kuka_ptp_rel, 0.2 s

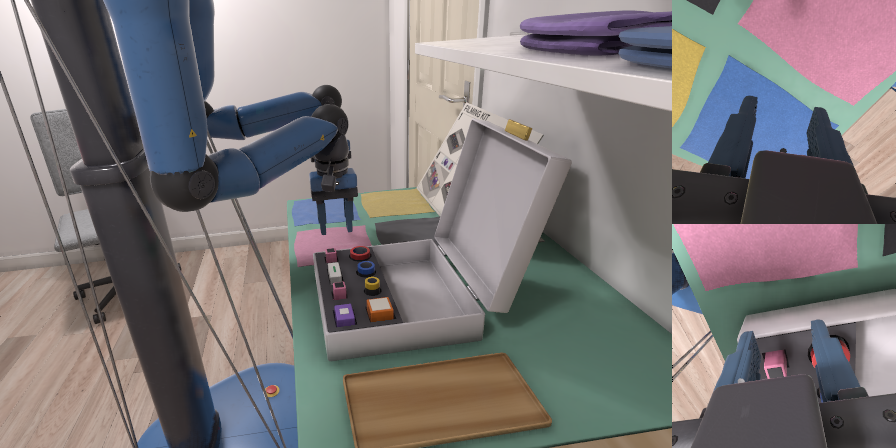R joints -41 -9 109 0 -100 -49, 305 -20 109, 0 0 -100, 100 0 0, 46. L joints 0 -18 117 1 -99 -67, 326 211 114, 1 -2 -100, -93 -38 0, 46. Torso joints 795. Base. Camera 228 -870 517, 8 90 -43, 99 -12 -6

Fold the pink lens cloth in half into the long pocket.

R: PTP_REL {A1 -2.33, A2 2.11, A3 -4.49, A4 0.01, A5 2.39, A6 2.32}
L: PTP_REL {A1 -2.55, A2 -0.62, A3 -2.47, A4 0.01, A5 2.90, A6 -5.27}
